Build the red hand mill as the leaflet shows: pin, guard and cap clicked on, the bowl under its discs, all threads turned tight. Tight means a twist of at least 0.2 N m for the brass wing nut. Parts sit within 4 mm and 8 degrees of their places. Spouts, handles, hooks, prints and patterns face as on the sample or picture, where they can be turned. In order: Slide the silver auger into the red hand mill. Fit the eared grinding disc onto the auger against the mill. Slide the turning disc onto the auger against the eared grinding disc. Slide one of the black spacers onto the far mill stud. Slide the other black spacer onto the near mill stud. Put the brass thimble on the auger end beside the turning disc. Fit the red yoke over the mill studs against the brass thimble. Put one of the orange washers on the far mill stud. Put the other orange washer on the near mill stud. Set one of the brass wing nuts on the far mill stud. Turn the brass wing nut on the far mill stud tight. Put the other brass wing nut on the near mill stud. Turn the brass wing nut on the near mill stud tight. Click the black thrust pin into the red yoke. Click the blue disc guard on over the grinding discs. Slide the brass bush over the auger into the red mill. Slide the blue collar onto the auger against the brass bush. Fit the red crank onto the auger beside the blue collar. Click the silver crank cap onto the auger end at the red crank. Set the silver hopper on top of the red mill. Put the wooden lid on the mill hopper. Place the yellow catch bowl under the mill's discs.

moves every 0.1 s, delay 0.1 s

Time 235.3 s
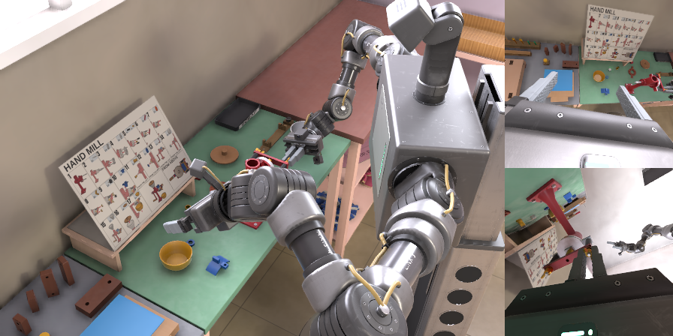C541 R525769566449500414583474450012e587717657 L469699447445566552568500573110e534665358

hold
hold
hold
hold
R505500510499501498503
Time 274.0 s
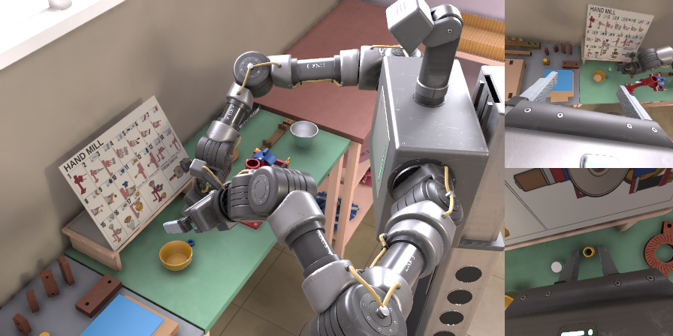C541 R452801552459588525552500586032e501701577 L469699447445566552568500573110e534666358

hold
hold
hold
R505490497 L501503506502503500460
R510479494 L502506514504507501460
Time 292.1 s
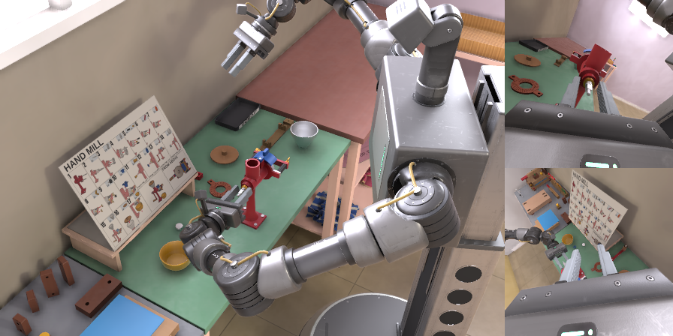C541 R484700580435566461449500586032e563672654 L493768536552500585582474450034e497733428

L481501470499500501500
L482502475497500502500
L485503482494499503500
L489504491491499505500
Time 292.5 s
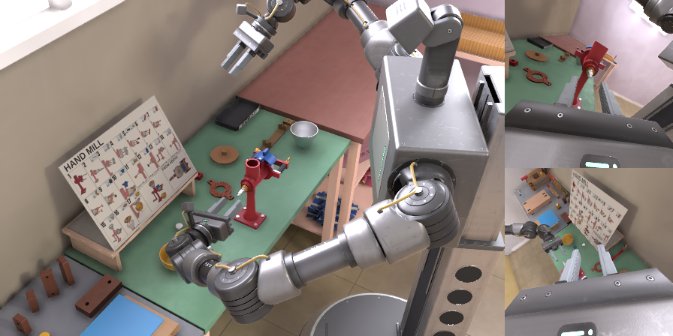C541 R483700580435566461449500586032e563672654 L486769526552504586583474451040e496730423

L490506496488499507500
L489507498486499508500
L488508499485498508500
L487508499484498509500
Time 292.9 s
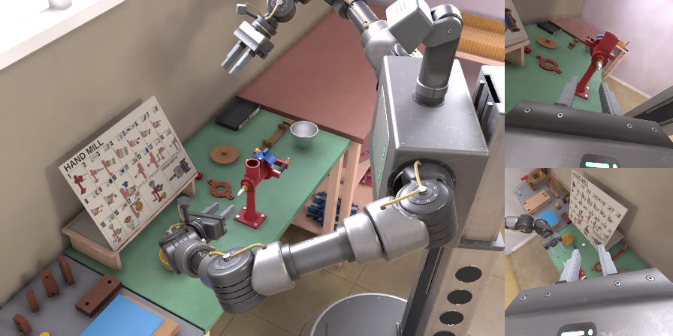C541 R483700580435566461449500586032e563672654 L481772524549524584587474457040e492721422

L487508498483498509500
L487508497483498509500
L488508497483499509500
L487508497483499509500
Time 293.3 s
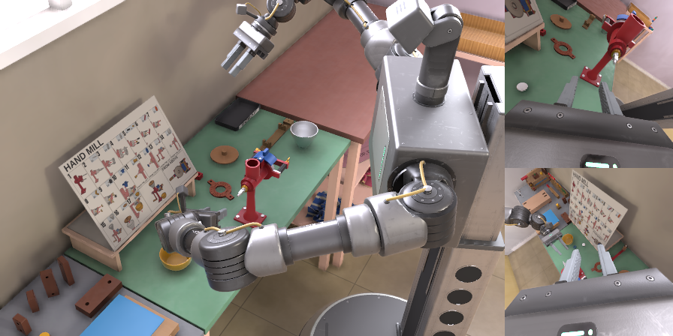C541 R483700580435566461449500586032e563672654 L475776523540553575592477467040e488705427

L486508497484498509500
L486508496484498509500
L487507496483498509500
L487507496483498509500
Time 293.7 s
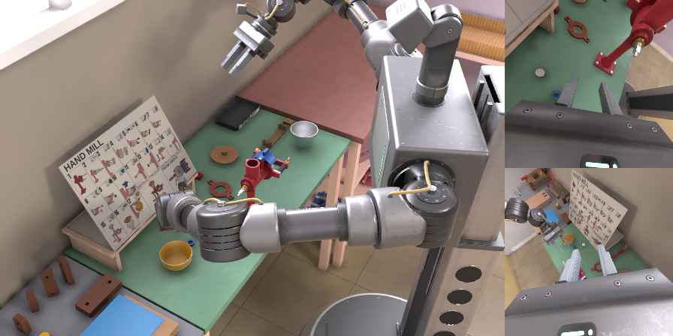C541 R483700580435566461449500586032e563672654 L470779522532571563595481473040e486698433

L487507496484498509500
L486506496484499509500
L486505496483499509500
L486505496483498509500
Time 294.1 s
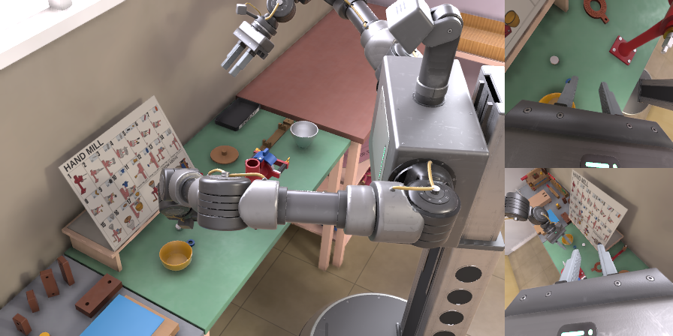C541 R483700580435566462449500586032e563672654 L463782520518589541597490480040e487687447

L487506496484498509500
L487505496486498508500e505497528
L490506496488499507500e505502524
L493511498490499505500e504511522
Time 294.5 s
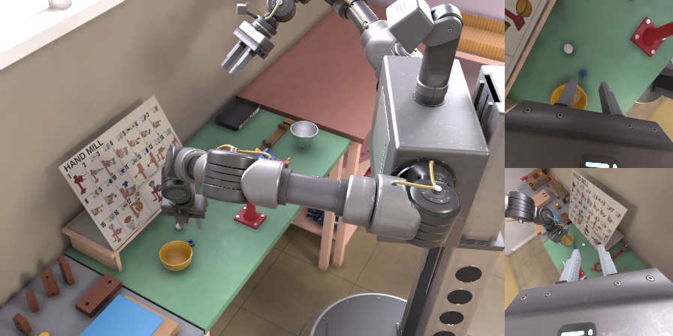C541 R484700580435566461449500586032e563672654 L458784519507597524599497484040e488685457

L495516500493499504500e505516518
L497517502496500502500e503519514
L499515501498500501500
L501510501
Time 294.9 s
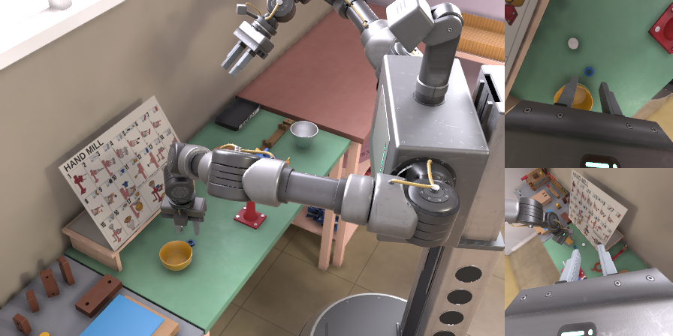C541 R484700580435566461449500586032e563672654 L456791519503599515599500484040e490692466

hold
L500500500
hold
hold
L500508501
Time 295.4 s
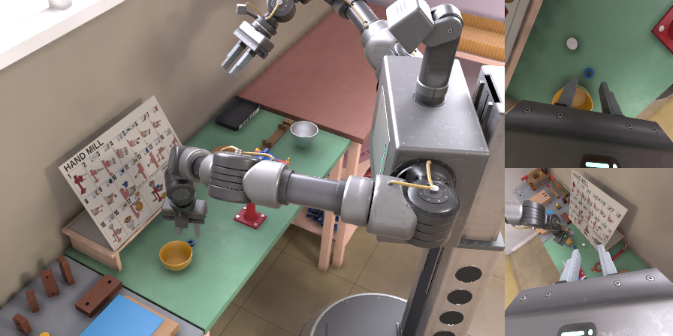C541 R484700580435566461449500586032e563672654 L456792519502599515599500485040e491693466

L501516503
L501521503e504522506
L500520503e504521507
L501518503e505518507
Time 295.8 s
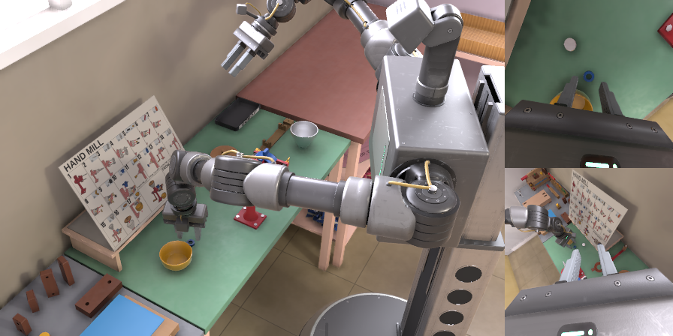C541 R484700580435566461449500586032e563672654 L456798520502599515599500485040e492698468

L501514503
L500510501
L500506501
hold
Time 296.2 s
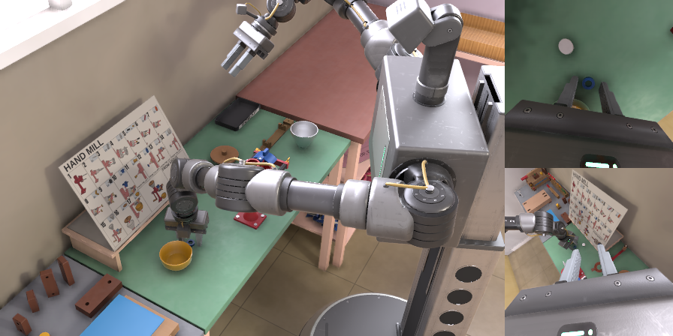C541 R483700580435566461449500586032e563672654 L457804521503599515599500485040e493704471

hold
L500501499500500500469
hold
hold
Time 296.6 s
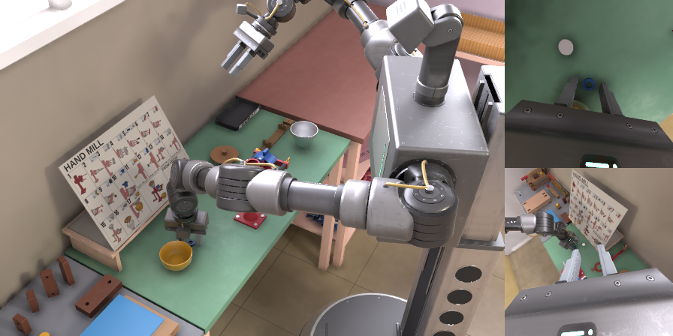C541 R484700580435566461449500586032e563672654 L457804521502599515599500485031e494705471

hold
hold
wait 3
L500490498
L500479497
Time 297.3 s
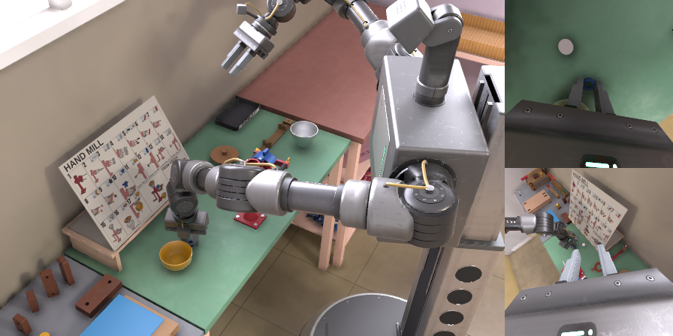C541 R484700580435566461449500586032e563672654 L457804521503599515599500485021e493704470

L500470496501499499500
L502469496503499498500
L504474497506499496500
L507481499508499494500
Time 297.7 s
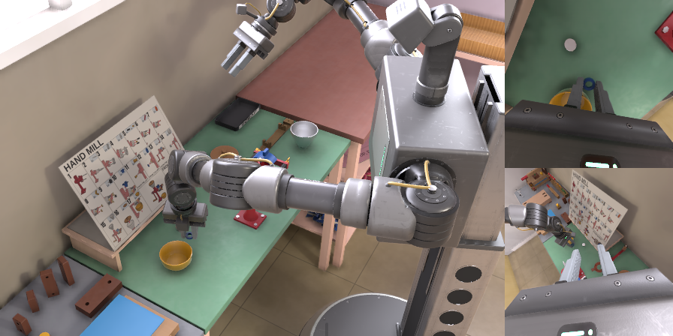C541 R484700580435566461449500586032e563672654 L457794519503599517599499486021e490696465

L509489501510499491500
L511492502512498489500
L512494502514498489500
L512493502514498489500
